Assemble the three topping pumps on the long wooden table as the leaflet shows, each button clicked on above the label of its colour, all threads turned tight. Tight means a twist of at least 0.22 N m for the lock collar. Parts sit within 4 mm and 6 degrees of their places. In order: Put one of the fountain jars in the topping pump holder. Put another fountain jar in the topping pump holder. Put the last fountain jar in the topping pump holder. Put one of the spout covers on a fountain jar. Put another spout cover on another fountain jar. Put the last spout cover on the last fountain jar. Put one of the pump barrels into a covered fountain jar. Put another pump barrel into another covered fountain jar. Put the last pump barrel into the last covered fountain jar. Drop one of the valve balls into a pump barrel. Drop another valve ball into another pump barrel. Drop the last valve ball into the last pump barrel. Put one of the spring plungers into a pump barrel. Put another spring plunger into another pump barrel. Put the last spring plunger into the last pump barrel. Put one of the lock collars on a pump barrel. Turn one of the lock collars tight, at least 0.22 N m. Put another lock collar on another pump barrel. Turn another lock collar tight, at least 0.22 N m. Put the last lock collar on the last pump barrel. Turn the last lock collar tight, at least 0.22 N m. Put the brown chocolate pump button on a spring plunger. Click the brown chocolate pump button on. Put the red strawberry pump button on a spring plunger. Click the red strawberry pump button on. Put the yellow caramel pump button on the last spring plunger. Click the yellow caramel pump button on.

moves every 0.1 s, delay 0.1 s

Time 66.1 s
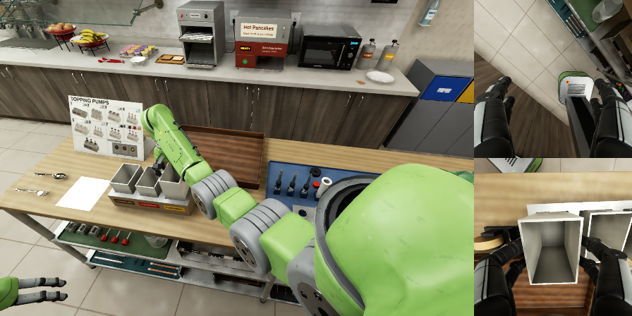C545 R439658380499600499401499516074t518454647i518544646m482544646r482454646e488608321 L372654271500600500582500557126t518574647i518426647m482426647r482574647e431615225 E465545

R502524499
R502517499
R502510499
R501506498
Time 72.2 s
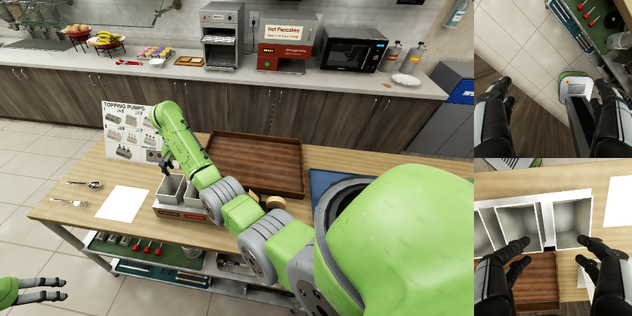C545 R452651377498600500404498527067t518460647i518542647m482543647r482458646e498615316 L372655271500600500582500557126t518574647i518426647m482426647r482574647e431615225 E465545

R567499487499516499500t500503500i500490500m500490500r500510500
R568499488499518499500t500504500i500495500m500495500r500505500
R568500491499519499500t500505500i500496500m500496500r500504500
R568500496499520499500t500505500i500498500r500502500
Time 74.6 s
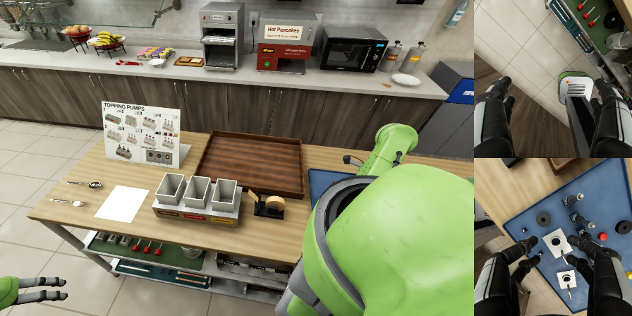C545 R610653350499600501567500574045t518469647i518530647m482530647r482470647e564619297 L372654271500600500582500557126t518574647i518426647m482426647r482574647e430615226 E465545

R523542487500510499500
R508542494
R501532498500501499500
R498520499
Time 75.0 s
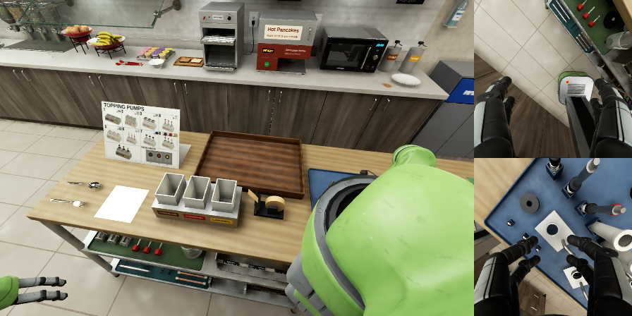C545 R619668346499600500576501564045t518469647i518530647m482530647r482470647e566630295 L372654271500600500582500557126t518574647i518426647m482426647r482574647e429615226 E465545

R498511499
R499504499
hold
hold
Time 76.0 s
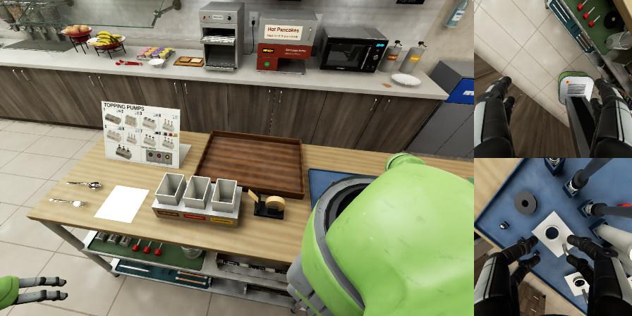C545 R619673346500600500576500564045t518469647i518530647m482530647r482470647e565632295 L372654271500600500582500557126t518574647i518426647m482426647r482574647e429615226 E465545

hold
hold
hold
R499513499
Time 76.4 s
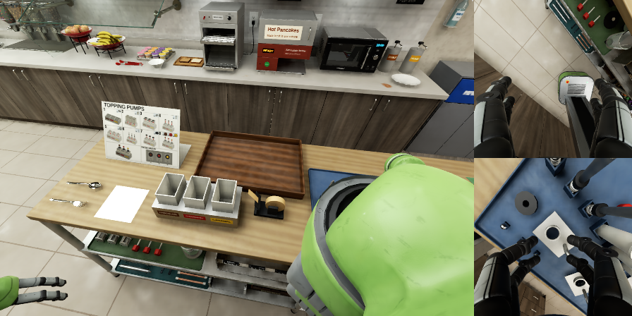C545 R618673346500600500576500564045t518469647i518530647m482530647r482470647e565632295 L372654271500600500582500557126t518574647i518426647m482426647r482574647e429615226 E465545

R499528499500499499500
R499538498
R499538499
R499532499
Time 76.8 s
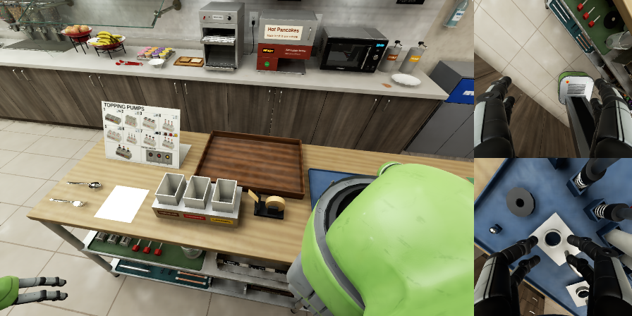C545 R618687346500600499576500565045t518469647i518530647m482530647r482470647e563637293 L372654271500600500582500557126t518574647i518426647m482426647r482574647e429615226 E465545

R500523499
R500514498
R500508498
hold
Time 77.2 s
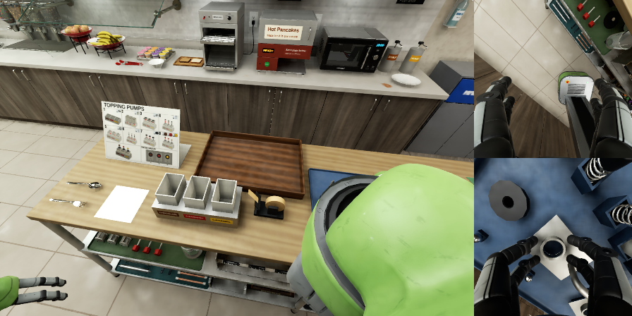C545 R618694346500600500576500565045t518469647i518530647m482530647r482470647e562638293 L372654271500600500582500557126t518574647i518426647m482426647r482574647e429615226 E465545

hold
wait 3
Rt500506500i500494500m500494500r500506500
Rt500512500i500489500m500489500r500511500
Rt500513500i500488500m500488500r500512500
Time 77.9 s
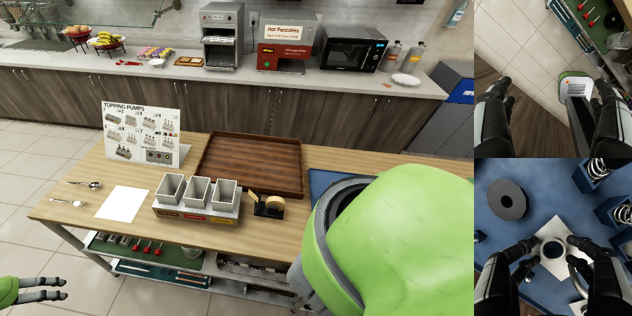C545 R618694346501600500576500565035t518475647i518526647m482526647r482474647e562638293 L372654271500600500582500557126t518574647i518426647m482426647r482574647e429615226 E465545

Rt500503499i500496499m500496499r500504499
Rt500510496i500485495m500485495r500515495
Rt500519492i500473488m500474488r500527488
Rt500523490i500468484m500468484r500532484
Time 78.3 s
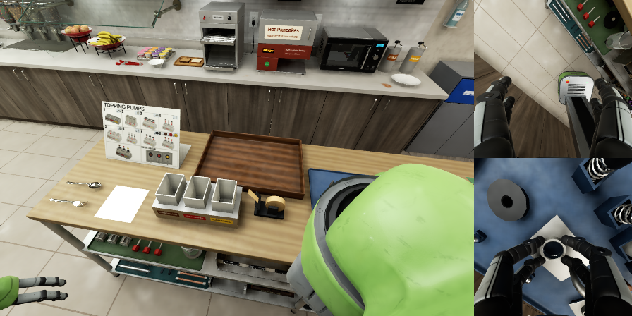C545 R618694346501600500576500565022t519481646i518519646m482519646r482481646e562638293 L372654271500600500582500557126t518574647i518426647m482426647r482574647e429615226 E465545

Rm500470485r500530485
Rr500528486
hold
R499491499m500472486
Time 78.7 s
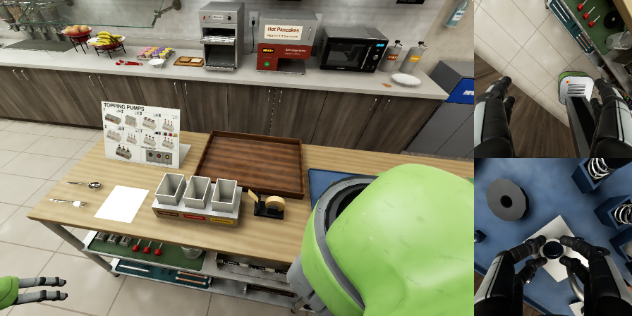C545 R618694346500600500576500565020t520483645i518518645m482517645r482482645e562638293 L372654271500600500582500557126t518574647i518426647m482426647r482574647e429615226 E465545

R499478499
R500461499
R500447498
R500438499
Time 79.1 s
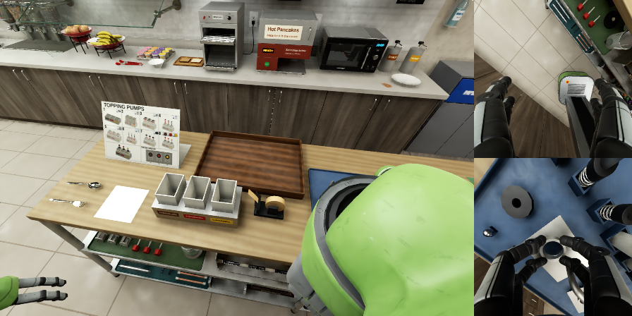C545 R618681346501600500576499565020t520483645i518518645m482517645r482482645e563636293 L372654271500600500582500557126t518574647i518426647m482426647r482574647e429615226 E465545

R500434499
R499433501499499501500
R497433503499496501500
R489438511499488500500
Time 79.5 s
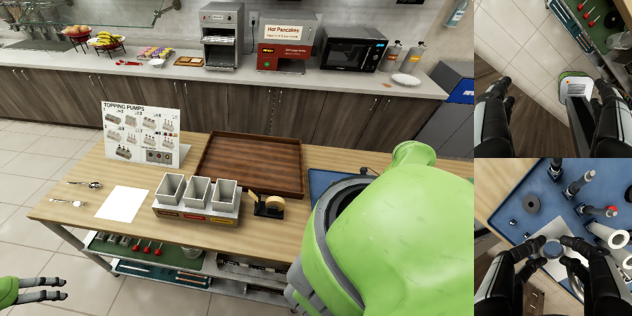C545 R617654347501600500574499567020t520483645i518518645m482517645r482482645e566620296 L372654271500600500582500557126t518574647i518426647m482426647r482574647e429615226 E465545

R477447522500476500500
R467463532500465500500
R461481538500459500500
R457494540499456500500
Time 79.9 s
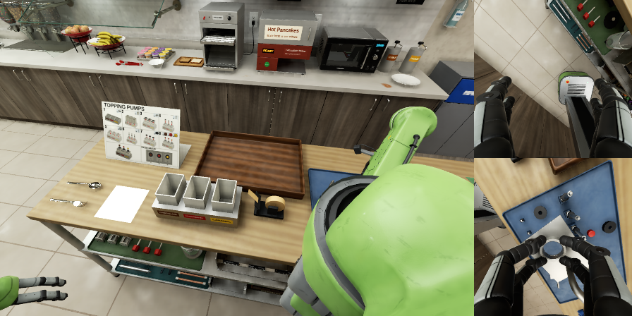C545 R606639359501600500539499592019t520483645i518518645m482517645r482482645e562605302 L372654271500600500582500557126t518574647i518426647m482426647r482574647e429615226 E465545

R454499537500455500500
R451498532500455500500
R448498527501455501500
R445497524501456501500i501471485m501472486r501528486
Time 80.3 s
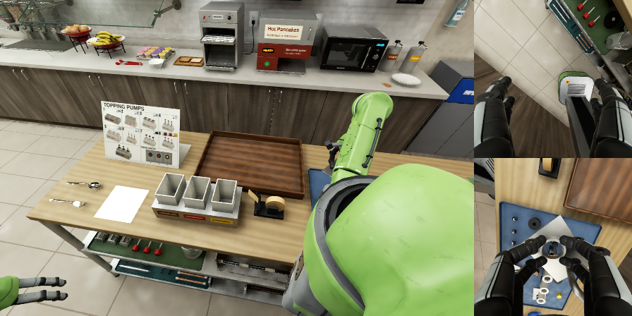C545 R586639373500600500476500597019t520483645i518518645m482517645r482482645e554602307 L372654271500600500582500557126t518574647i518426647m482426647r482574647e429615225 E465545

R444498521501456500500i501471485m501472486r501528486
R443498518501455500500i501471485m501472486r501528486
R441499515500455500500i501471485m501472486r501528486
R441499512500456500500i501471485m501472486r501528486
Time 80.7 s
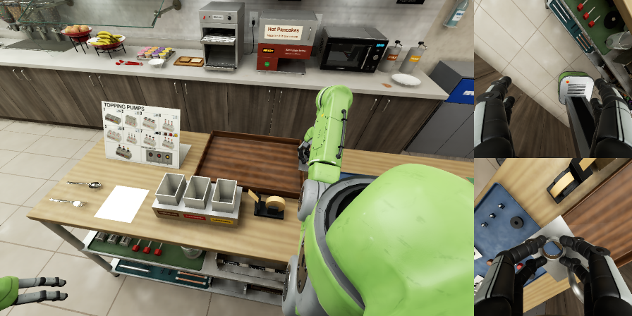C545 R563639382500600500422500563019t520483645i518518645m482517645r482482645e545600310 L372654271500600500582500557126t518574647i518426647m482426647r482574647e430615225 E465545

R440498509500455501500i502471485m502472486r502528486
R440498505500455501500i502471485m502472486r502528486e477489500 Le499501501
R440497503501456501500i502471485m502472486r502528486e477490498 Le499502501
R440498499501456501500i502471485m502472486r502528486e477498500
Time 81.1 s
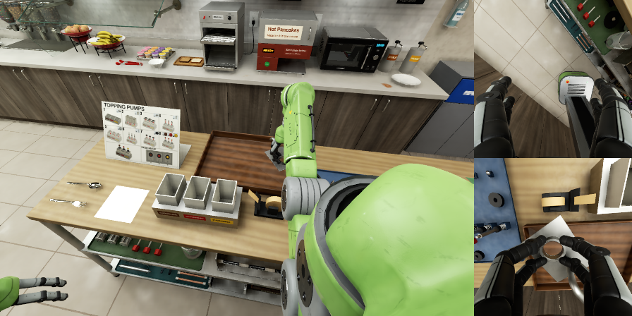C545 R538640385500600500400500504019t520483645i518518645m482517645r482482645e535597310 L372655271500600500582500557126t518574647i518426647m482426647r482574647e430616225 E465545

R440499496501455501500i502471486m502472486r502528486
R440498494500455501500i502471486m502472486r502528486
R440498491500455501500i502471485m502472486r502528486e477499498
R441498488500455501500i502471485m502472486r502528486e477502497
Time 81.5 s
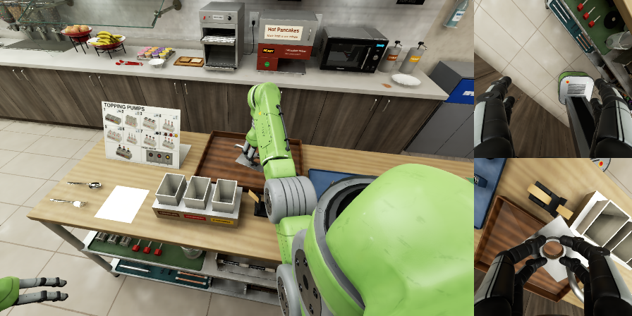C545 R513639384500600500417500444019t520483645i518518645m482517645r482482645e526596310 L372655271500600500582500557126t518574647i518426647m482426647r482574647e430616225 E465545

R441499484500455501500i502471485m502472486r502528486e477503495
R441498482501456501500t498520491i502471486m502472486r502528486
R440499481500455501500i502471485m502472486r502528486
R439499485500456501500i502471485m502472486r502528486
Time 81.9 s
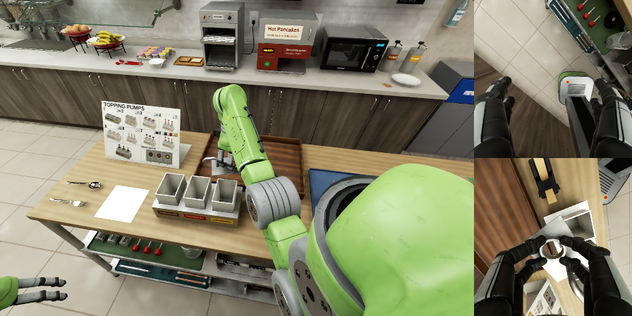C545 R489639377500600500468500405020t519483645i518518645m482517645r482482645e516596308 L372654271500600500582500557126t518574647i518426647m482426647r482574647e430616225 E465545

R437498490500458501500i502471485m502472486r502528486
R435498496500461501500i502471485m502472486r502528486e466496513 Le499499501
R435498502500464501500i502471486m502472486r502528486
R435500505501467501500i502471486m502472486r502528486
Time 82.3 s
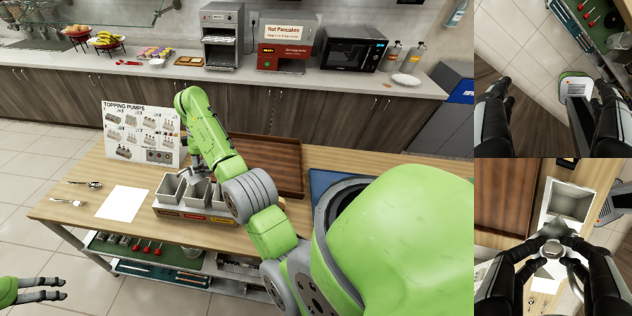C545 R462638375501600499524498403020t519483645i518518645m482517645r482482645e503592313 L372654271500600500582500557126t518574647i518426647m482426647r482574647e430615226 E465545

R436501507501468502500i503471485m503472486r503528486
R442510505501470502500i503471485m503472486r503528486
R454521504501476502500i503471485m503472486r503528486
R470529502501484501500i503471485m503472486r503528486
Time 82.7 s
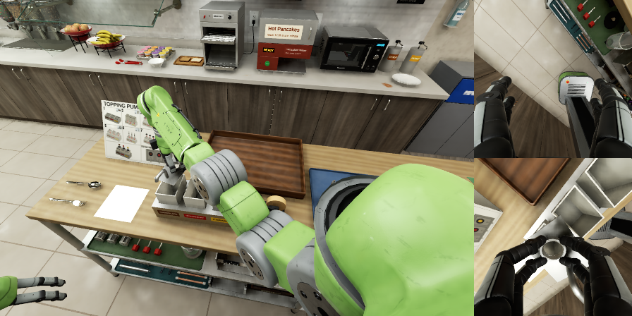C545 R439643378501600499562498421020t519483645i518518645m482517645r482482645e488587319 L372654271500600500582500557126t518574647i518426647m482426647r482574647e431615225 E465545

R488528502i503471486m503472486r503528486
R499522501501499502500i503471486m503472486r503528486
R504515501i503471485m503472486r503528486
R504507500i503471485m503472486r503528486
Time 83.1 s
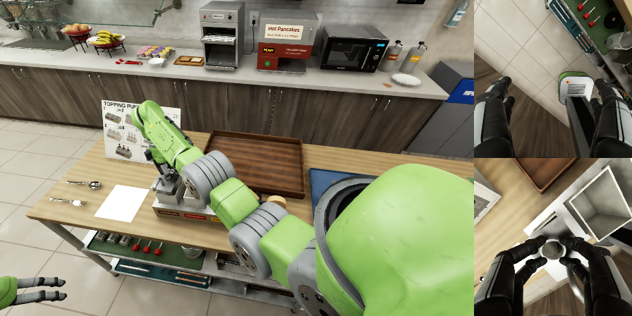C545 R435653378501600499567499426020t519483645i518518645m482517645r482482645e486591320 L372653271500600500582500557126t518574647i518426647m482426647r482574647e431615225 E465545

Ri503471485m503472486r503528486
Ri503471486m503472486r503528486
Ri503471486m503472486r503528486
Ri503471486m503472486r503528486
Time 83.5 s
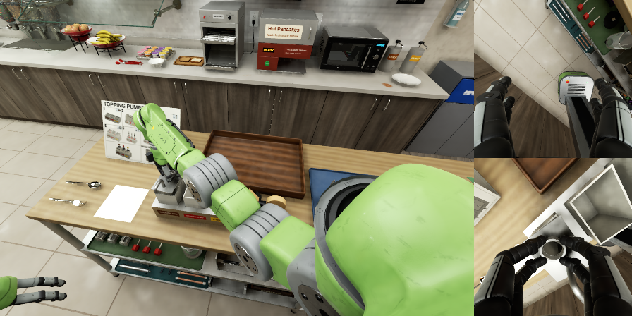C545 R435654378500600500566500425020t519483645i518518645m482517645r482482645e486592320 L372654271500600500582500557126t518574647i518426647m482426647r482574647e431615225 E465545

Ri503471485m503472486r503528486
Ri503471485m503472486r503528486
Ri503471486m503472486r503528486
Ri503471486m503472486r503528486
Ri503471486m503472486r503528486
Ri503471486m503472486r503528486
R503499499i503471486m503472486r503528486
Ri504471486m504472486r504528486
Ri504471486m504472486r504528486
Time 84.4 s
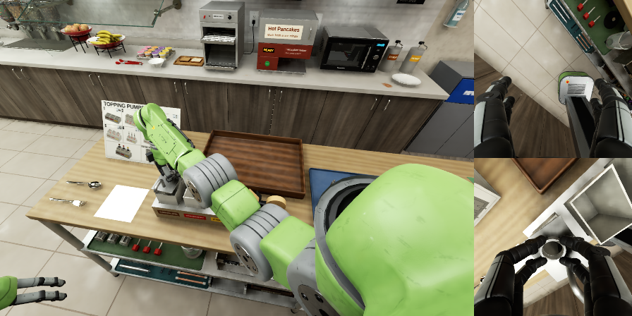C545 R436654378500600500566500425020t519483645i518518645m482517645r482482645e486592320 L372654271500600500582500557126t518574647i518426647m482426647r482574647e431615225 E465545

Rt498520490i504471486m504472486r504528486
Ri504471486m504472486r504528486
R501499499500499500500i504471486m504472486r504528486
R501502499500495500500i504471486m504472486r504528486
R501506498500491501500i504471486m504472486r504528486
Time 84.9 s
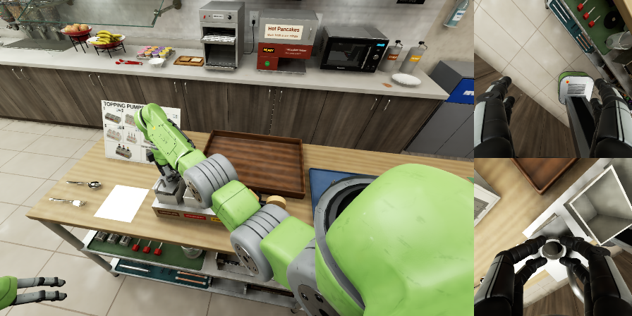C545 R435654379500600500567500426019t519483645i518518645m482517645r482483645e486592320 L372653271500600500582500557126t518574647i518426647m482426647r482574647e431615225 E465545

R501507498500493501500i504471486m504472486r504528486
R502506499i504471486m504472486r504528486
R501504499i504471486m504472486r504528486
R502504498i504471486m504472486r504528486
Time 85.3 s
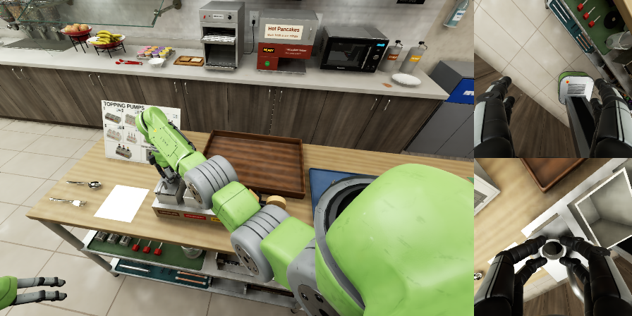C545 R435657378500600500573500431019t519483645i518518645m482517645r482483645e486594320 L372653271500600500582500557126t518574647i518426647m482426647r482574647e431615225 E465545

R501503498i504471486m504472486r504528486
R502503499i504471486m504472486r504528486
Ri504471486m504472486r504528486
Ri504471486m504472486r504528486
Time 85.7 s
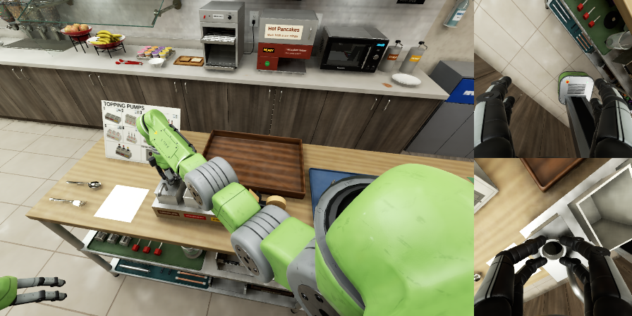C545 R435659378500600500573500431019t519483645i518518645m482517645r482483645e486594320 L372653271500600500582500557126t518574647i518426647m482426647r482574647e431615225 E465545

Ri504471486m504472486r504528486
Ri504471486m504472486r504528486
Ri504471486m504472486r504528486
Rt498520491i504471486m504472486r504528486
Ri504471486m504472486r504528486
Ri504471486m504472486r504528486
R501499499t499515493i503477490m503478490r503522490
Rt499505498i501492497m501492497r501508497
Rt500499500i500501500m500501500r500499500
Rt500499500i500501500m500501500r500499500
Rt500499500i500501500m500501500r500499500
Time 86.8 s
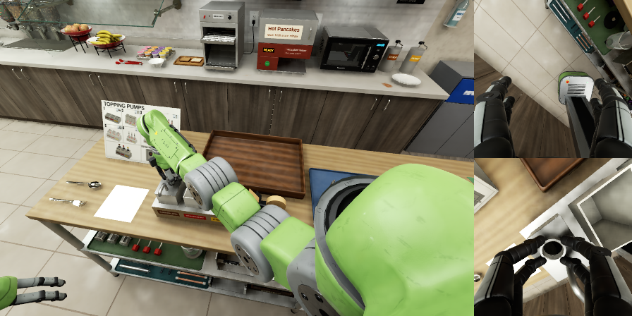C545 R435659378500600500573500431024t519480646i518520646m482520646r482480645e486594320 L372653271500600500582500557126t518574647i518426647m482426647r482574647e431615225 E465545

Rt500498500i500501500m500502500r500499500
Rt500495500i500505500m500506500r500495500
Rt499493500i500507500m500507500r500493500
Rt499495501i500507501m500506501r500493501
Ri500503501m500503501r500496501
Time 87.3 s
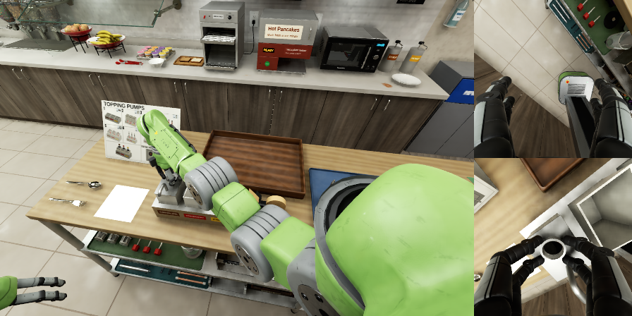C545 R435659379499600500573500431036t519474646i518526646m482525646r482475646e486594320 L372653271500600500582500557126t518574647i518426647m482426647r482574647e431615225 E465545

R502498499r500499501
R502490498e499499501 Le499499501
R502481498
R501479499
